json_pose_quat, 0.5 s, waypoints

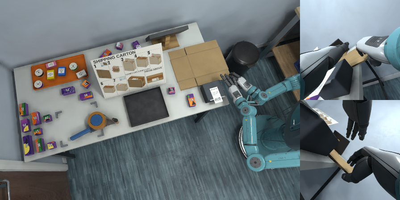R 579 -68 827, 67 -26 -69, 65 -25 72, 37, tips 15 21 124, 21 73 125, 4 73 125. L 572 14 855, 31 -37 -87, -77 45 -46, 30, tips 55 -104 75, 27 -143 97, 4 -154 102. Base. Camera 776 681 2226, 14 -26 -96, -89 -46 -1
{"right": {"position": [0.579, -0.068, 0.827], "rotation": [0.323, 0.760, 0.519, 0.221], "gripper": 0.037, "thumb": [0.015, 0.021, 0.124], "index": [0.021, 0.073, 0.125], "middle": [0.004, 0.073, 0.125]}, "left": {"position": [0.572, 0.014, 0.855], "rotation": [0.050, -0.465, 0.849, -0.246], "gripper": 0.030, "thumb": [0.055, -0.104, 0.075], "index": [0.027, -0.143, 0.097], "middle": [0.004, -0.154, 0.102]}, "base": [0.000, 0.000, 0.000]}

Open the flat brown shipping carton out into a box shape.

{"right": {"position": [0.606, -0.098, 0.814], "gripper": 0.038, "thumb": [0.015, 0.020, 0.124]}, "left": {"thumb": [0.055, -0.104, 0.074], "index": [0.027, -0.144, 0.096]}}
